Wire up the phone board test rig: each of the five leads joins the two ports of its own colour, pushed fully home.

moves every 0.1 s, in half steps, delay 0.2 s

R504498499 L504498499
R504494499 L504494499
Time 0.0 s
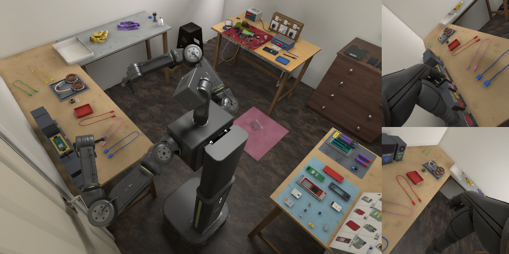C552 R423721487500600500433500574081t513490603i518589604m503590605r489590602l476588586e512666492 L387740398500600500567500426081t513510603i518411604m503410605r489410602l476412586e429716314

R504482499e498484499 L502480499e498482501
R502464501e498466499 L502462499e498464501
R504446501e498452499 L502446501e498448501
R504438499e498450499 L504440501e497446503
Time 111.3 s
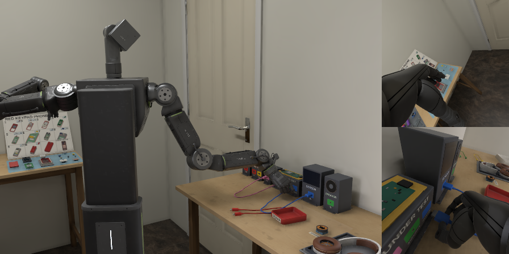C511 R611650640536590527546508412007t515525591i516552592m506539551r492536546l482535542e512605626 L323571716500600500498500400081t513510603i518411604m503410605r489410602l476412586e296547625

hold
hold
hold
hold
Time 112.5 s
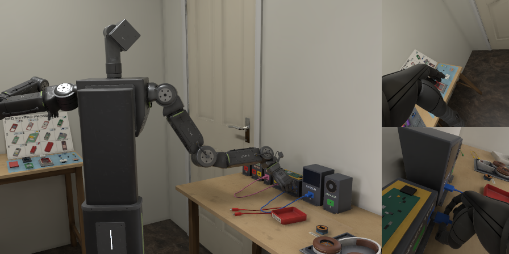C511 R613650640536590525542508409008t514525591i517552592m506539552r492536546l482535542e515604628 L323571716500600500498500400081t513510603i518411604m503410605r489410602l476412586e296547625

R504500500t503517491i502483489m500499500
Rt503516492i502484490
R504502500t504519490i503482488
Rt505521488i505480486
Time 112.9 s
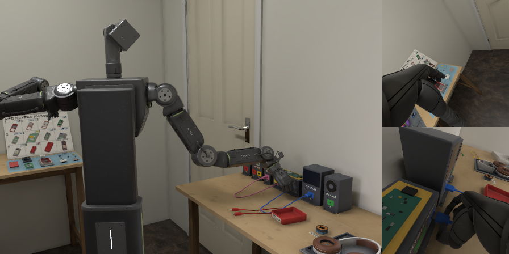C511 R614650641536590525542508410007t514525591i515551592m506538552r492536546l482535542e516603629 L323571716500600500498500400081t513510603i518411604m503410605r489410602l476412586e296547625

Rt505524485i506478483
R503500499t505526482i506476481
Rt506528480i507474479
hold
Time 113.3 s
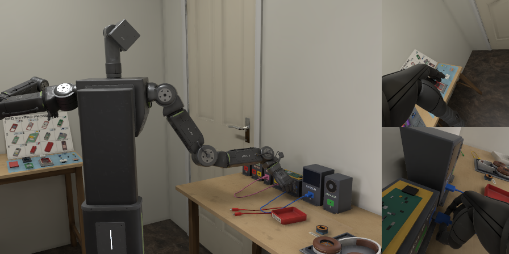C511 R614650641536590525542508410007t513525591i515551591m506538552r492536546l482535542e516603629 L323571715500600500498500400081t513510603i518411604m503410605r489410602l476412586e296547625

hold
hold
hold
hold
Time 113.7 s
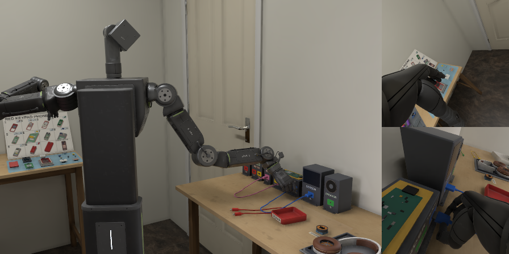C511 R614650641536590525542508410006t514526591i515551592m506538552r492536546l482535542e516603629 L323571716500600500498500400081t513510603i518411604m503410605r489410602l476412586e296547625

R504498500504500502500
R505498498505500502500
R507496499507500503500
R509496500507500503500
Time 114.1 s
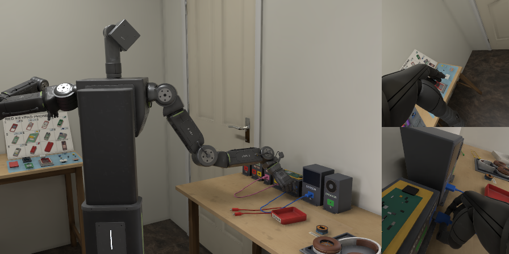C511 R614650641535590526542510410006t513526591i515551592m506538552r492536546l482535542e516603629 L323571716500600500498500400081t513510603i518411604m503410605r489410602l476412586e296547625

R511496500
R510496502
R512496503502500501500
hold
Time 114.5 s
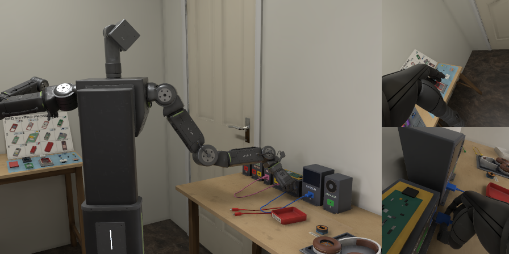C511 R614650641534590529542513410006t512526591i515551592m506538552r492536546l482535542e517603629 L323571715500600500498500400081t513510603i518411604m503410605r489410602l476412586e296547625

hold
R510498502
hold
Rt509527479i507474479
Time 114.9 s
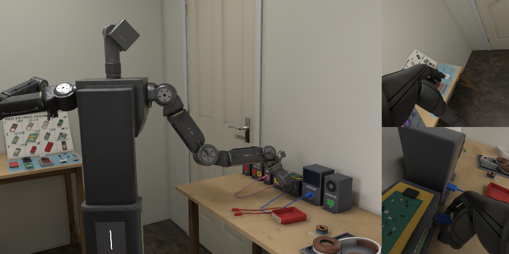C511 R615650641533590529542514410006t511526591i515551592m506538552r492536546l482535542e517602629 L323571715500600500498500400081t513510603i518411604m503410605r489410602l476412586e296547625

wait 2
R512496503502500501500
R511496505504500502500
hold
R513494506504500502500
hold
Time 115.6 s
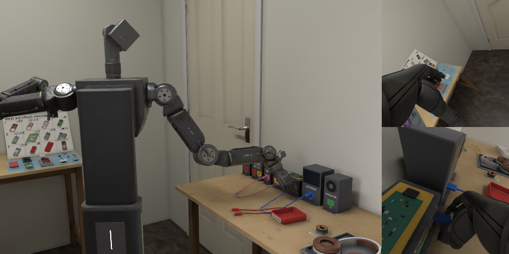C511 R615650641532590531542516410006t512526591i515552592m506538552r492536546l482535542e518602629 L323571715500600500498500400081t513510603i518411604m503410605r489410602l476412586e296547625

R514494504
R514498502
R514500504
R513500506
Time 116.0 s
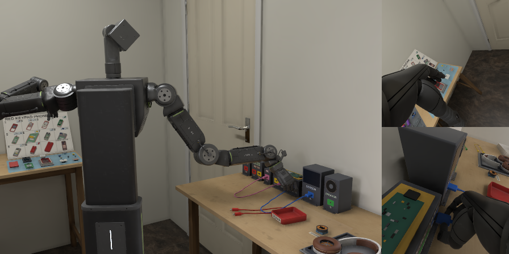C511 R615649641532589532542517411006t512526591i515552592m506538552r492536546l482535542e518602629 L323571715500600500498500400081t513510603i518411604m503410605r489410602l476412586e296547625

hold
R513500506
R512498503
hold
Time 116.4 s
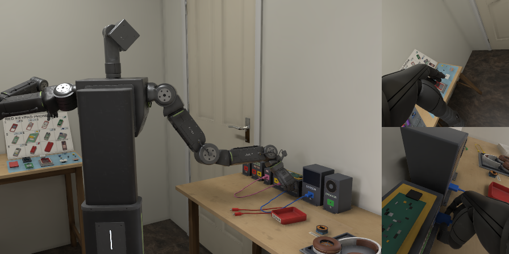C511 R616649642532589532542517411006t513526591i515552592m506538552r492536546l482535542e519601630 L323571715500600500498500400081t513510603i518411604m503410605r489410602l476412586e296547625

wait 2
R514498502
R516498503
R518500504t505527479i507473478
R521500503
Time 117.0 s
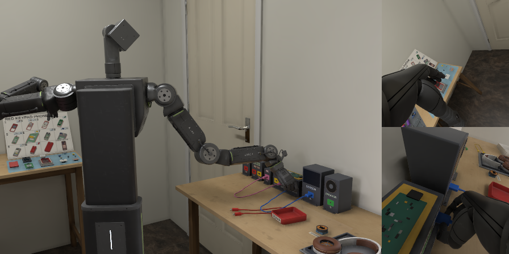C511 R616649642532590531541517410006t513526591i515552592m506538552r492536546l482535542e519601630 L322571715500600500498500400081t513510603i518411604m503410605r489410602l476412586e296547625

hold
hold
R517500501
hold
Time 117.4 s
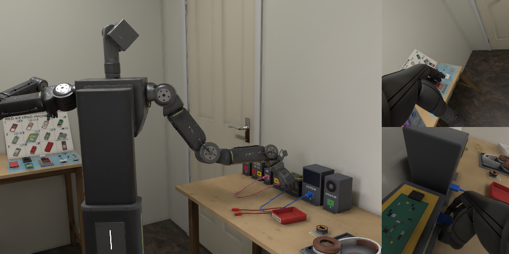C511 R616649642532589532541517410006t511526590i515552592m506538552r492536546l482535542e520601630 L322571715500600500498500400081t513510603i518411604m503410605r489410602l476412586e296547625

hold
R509500500t504515492i503484491
R503500499t501500500i500499500
R501500498t500499500i500501500
R499502497502500501500t500498500i499501500
Rt501498499i500502499
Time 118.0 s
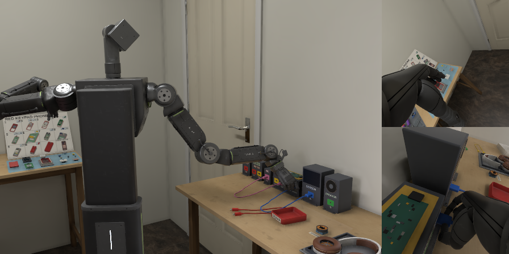C511 R616649642532589532541517410008t510525591i515553592m506538552r492536546l482535542e519601630 L323571716500600500498500400081t513510603i518411604m503410605r489410602l476412586e296547625

R496498498t501497499i500502499
R487482494500498500500t501493500i499508500m500499504r500500501l500498502
R476464494498494499500t502494500i499506500m500499505r500499505l500498504e478512477
R467442509495484496500t502497500m500500505r500499504l500499503e468516470
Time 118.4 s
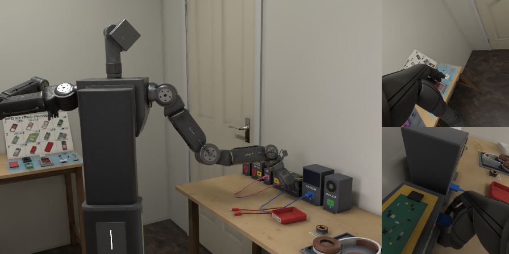C511 R615647642532589532541518411016t511519590i514559592m506537554r492536547l482534543e518602629 L323571716500600500498500400081t513510603i518411604m503410605r489410602l476412586e296547625

R465430534493472492500t502500500m500500505r500499506l501499505e468516470
R468434567492458488500m500500505
R470446590491448487500t501501500r500499504l501500503
R471460608491442485500i500499500r500500502
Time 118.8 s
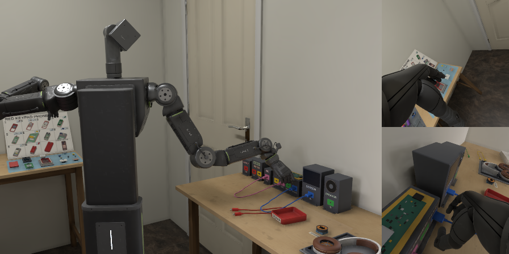C511 R609636649531589534558511419018t513518590i514561592m506537561r492534554l482533549e513605625 L323571715500600500498500400081t513510603i518411604m503410605r489410602l476412586e296547625

R467468617491440485500l500500501
R459474620491440485500e490502493
R449478622491440485500e493502492
R441480620493442486500e493502490
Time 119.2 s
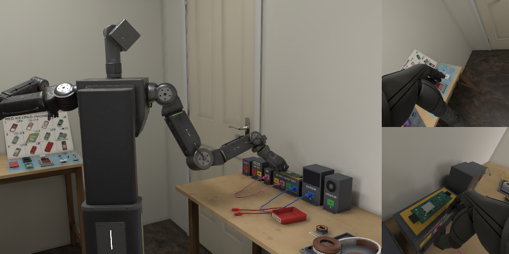C511 R602630670526589538583500445017t513518590i514560592m506537562r492534555l482533550e510606624 L323571716500600500498500400081t513510603i518411604m503410605r489410602l476412586e296547625

R433484619495442487500e494502493
R427484614498444486500e493502492
R420486609498444486500
R412486603499446487500
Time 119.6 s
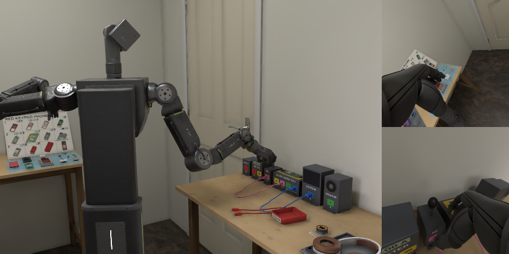C511 R590627691520588543597490476017t513518590i514560592m506537562r492534555l482533550e509606623 L323571716500600500498500400081t513510603i518411604m503410605r489410602l476412586e296547625

R405488598499446488500
R401488593500448489500
R397486587501448487500e499500493
R391486580503450488500e500498491
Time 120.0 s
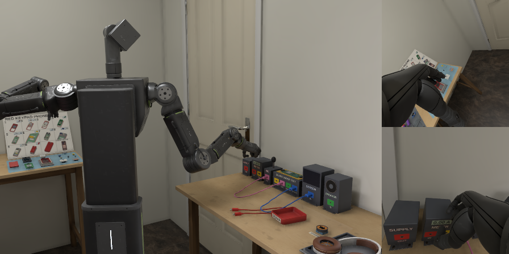C511 R573625709512588547598482508017t514518590i514560592m506537562r492534555l482533550e507607622 L323571716500600500498500400081t513510603i518411604m503410605r489410602l476412586e296547625

R387484574505450489500e500498489
R384482568505450489500e499498493
R382480563507452490500e501500494
R379478555509452489500e501500494
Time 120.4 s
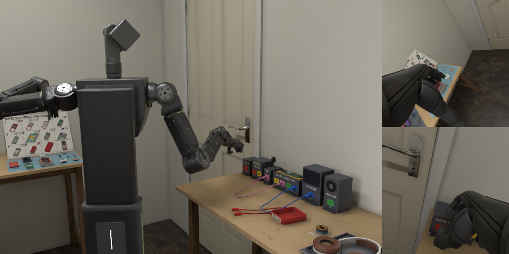C511 R555622721505586550591475533017t514518590i514560592m506537562r492534555l482533550e507607621 L323571716500600500498500400081t513510603i518411604m503410605r489410602l476412586e296547625

R375476549509454489500e501500494
R374474542511454490500
R374470535512456492500
R373466528514456493500
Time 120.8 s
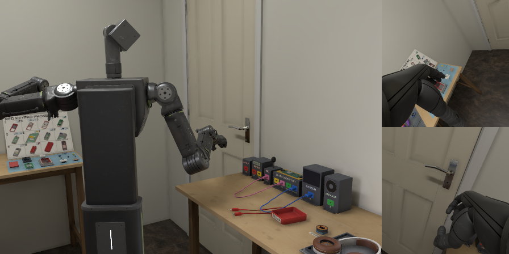C511 R533618730497584555576467555017t514518590i514560592m506537562r492534555l482533550e506607620 L323571716500600500498500400081t513510603i518411604m503410605r489410602l476412586e296547625

R372464521514456493500
R374460516517458492500
R380460507517460492500e507496499
R395462503516466494500e507496499
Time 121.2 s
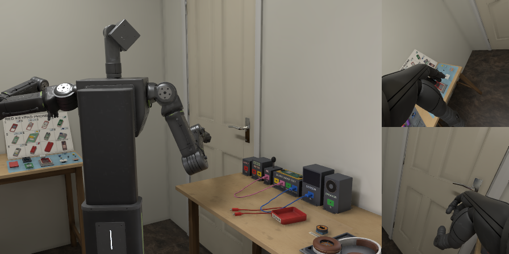C511 R507611735485579560556457571017t514518590i514560592m506537562r492534555l482533550e506607620 L323571716500600500498500400081t513510603i518411604m503410605r489410602l476412586e296547625

R415466499514472498500
R446478498509482500500
hold
hold
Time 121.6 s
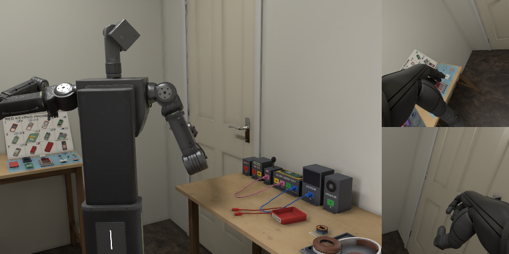C511 R492605735478575563544450575017t514518590i514560592m506537562r492534555l482533550e506607620 L323571716500600500498500400081t513510603i518411604m503410605r489410602l476412586e296547625

hold
hold
hold
hold
R503498497
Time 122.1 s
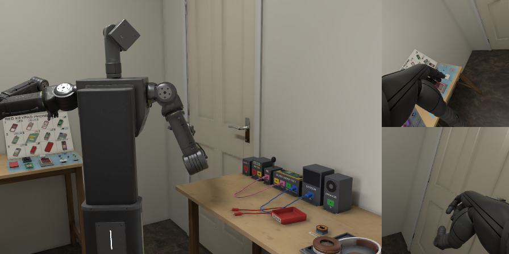C511 R492605735477575562543450575017t514518590i514560592m506537562r492534555l482533550e506607620 L323571716500600500498500400081t513510603i518411604m503410605r489410602l476412586e296547625

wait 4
L495502498502498501500
L480514495505490498500
L461532493512482497500e513544462
L444554488518472495500e525574450
L440578486523466493500e541602439
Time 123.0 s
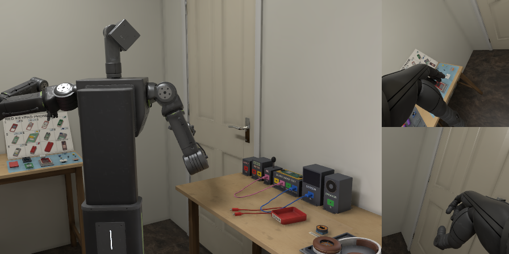C511 R492605736477575562543450575017t514518590i514560592m506537562r492534555l482533550e507607620 L321572716501600502502502400081t513510603i518411604m503410605r489410602l476412586e297550622

L451602487526464490500e559624439
L480620495530466487500e581644447
L522628510533470484500e606660465
L569622531537476482500e628662488
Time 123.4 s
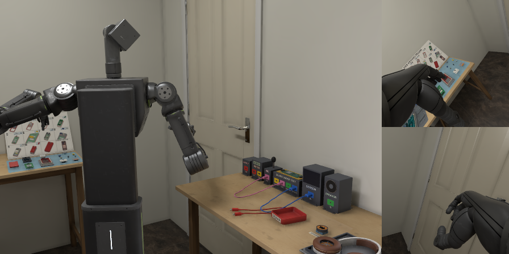C511 R492605735477575562543450575017t514518590i514560592m506537562r492534555l482533550e507607620 L311587714504599516522515404081t513510603i518411604m503410605r489410602l476412586e306570612

L617602553539486478500e646654513
L654570572541494477500e653636534
L672532580542500480500
L671498578541504481500
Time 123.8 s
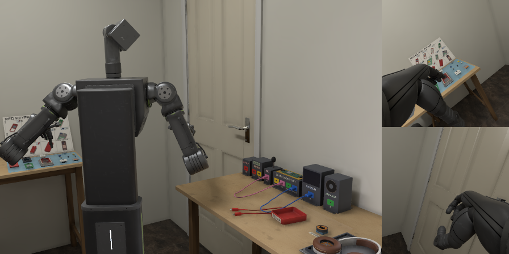C511 R492605735477575562543450575017t514518590i514560592m506537562r492534555l482533550e506607620 L327609723514590541538534414081t513510603i518411604m503410605r489410602l476412586e330598612

R501500498 L650474566535506485500
L616468550527506488500
L570474530517504492500
hold
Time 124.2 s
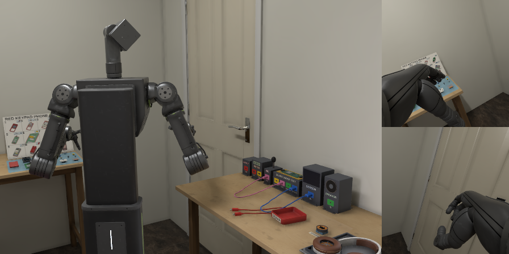C511 R493605735477575562543450575017t514518590i514560592m506537562r492534555l482533550e506607620 L355607736523577559540548422081t513510603i518411604m503410605r489410602l476412586e352610622

L508496501
hold
hold
hold
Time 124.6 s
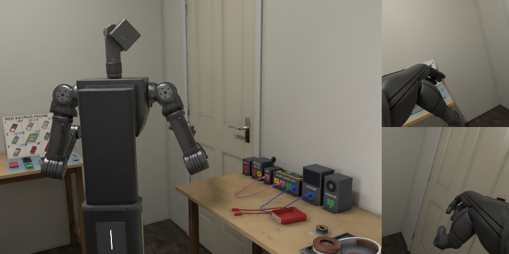C511 R492605735477575562543450575017t514518590i514560592m506537562r492534555l482533550e506607620 L359605738525575562541550423081t513510603i518411604m503410605r489410602l476412586e355611623

L499498497
hold
B500500498
B500499494
B500498487
B501498481
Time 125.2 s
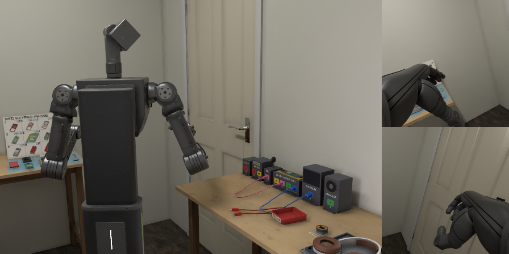C511 R494605735478575563544450575017t514518590i514560592m506537562r492534555l482533550e507607619 L360605739525575561540550423081t513510603i518411604m503410605r489410602l476412586e355611624

B501498475
B501497469
B501495463
B501495458
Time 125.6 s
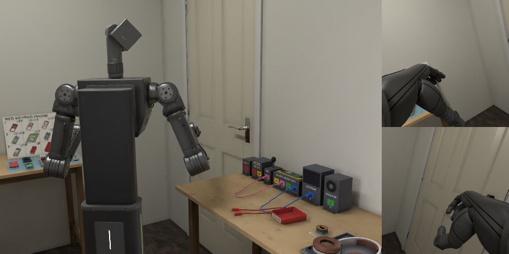C511 R503605730482575564549450572017t514518590i514560592m506537562r492534555l482533550e508607613 L370605743530575559534550420081t513510603i518411604m503410605r489410602l476412586e357611629

B501495453
B501494448
B501493443
B501493438
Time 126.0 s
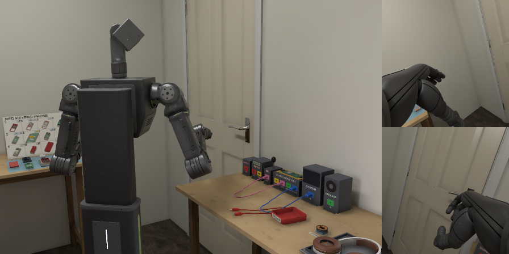C511 R520605718491575566558450564017t514518590i514560592m506537562r492534555l482533550e509607602 L390605750537575555523550416081t513510603i518411604m503410605r489410602l476412586e362611638

B501492434
B502492431
B502491427
B502491424
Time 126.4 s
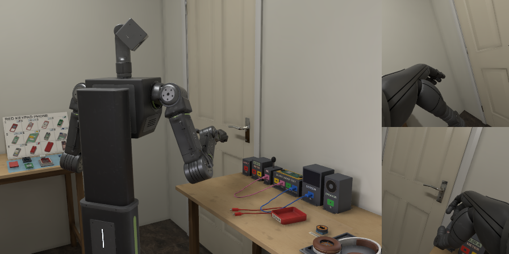C511 R544605695506575566571450550017t514518590i514560592m506537562r492534555l482533550e508607586 L425605754549575545504550413081t513510603i518411604m503410605r489410602l476412586e371611650

B501491421
B501491419
B501490416
B502490415
